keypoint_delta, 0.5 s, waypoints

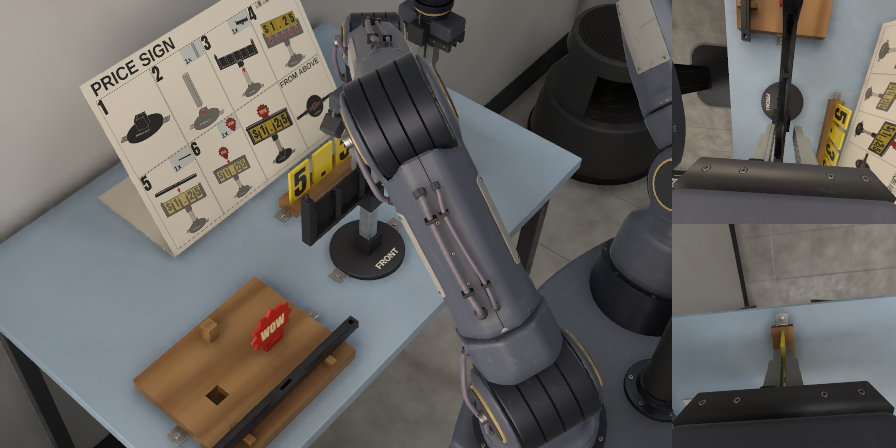R 164 1008 1256, 0 100 0, 75 0 -66, 4. L 48 902 900, 0 100 0, -76 0 65, 25. Base. Camera 1086, 0 75 66, 100 0 0

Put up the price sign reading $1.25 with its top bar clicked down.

R499410497504500497497500503 L488433470496501503503501497 B500500500
